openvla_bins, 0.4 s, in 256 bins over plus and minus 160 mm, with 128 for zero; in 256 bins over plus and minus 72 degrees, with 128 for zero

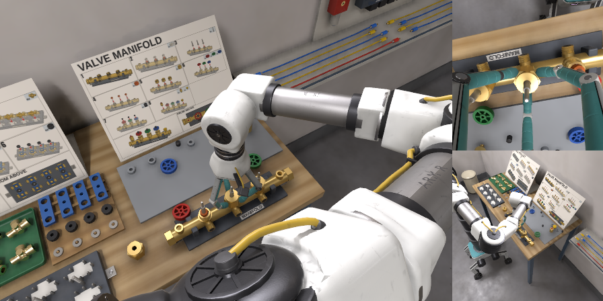R 14 118 780, 3 59 81, -98 -14 15, 33, tips 0 -23 199, 19 10 200, -21 12 200. Base. Camera 769, -3 -59 -81

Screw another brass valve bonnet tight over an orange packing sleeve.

128 128 128 128 128 128 58 128 124 128 132 131 128 125 130 128 128 128 128
